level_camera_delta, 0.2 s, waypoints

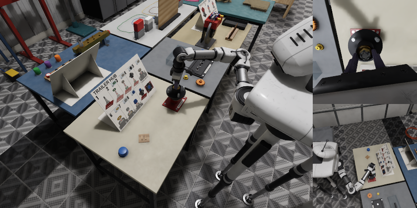R 125 778 806, 1 100 1, -30 1 -95, 41. Base. Camera 944, 0 77 64, 100 0 0

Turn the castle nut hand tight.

R500500500500500500480 B500500500
